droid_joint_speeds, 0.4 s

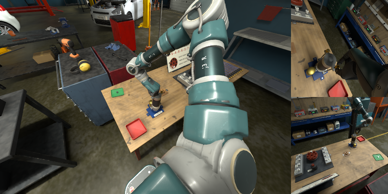R joints -52 138 21 101 -63 86 0, 413 -347 1075, -1 0 -100, -86 -52 1, 2, tips 15 35 124, 16 57 126, 7 45 63, -10 43 56, -22 41 51. Torso joints 835. Base. Head -38 50. Camera 114 -52 1552, 50 -39 -77, -62 -79 0

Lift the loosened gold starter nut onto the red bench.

[0.02, 0.00, 0.00, 0.00, 0.01, 0.02, 0.00, 1.00, 0.003, -0.001, 0.000, -0.001, 0.003, 0.002, 0.000, 0.000, 0.000, 0.000, 0.000, 0.000, 0.000, 0.000, 0.000, 0.000, 0.000, 0.000, 0.000, 0.00, 0.00]
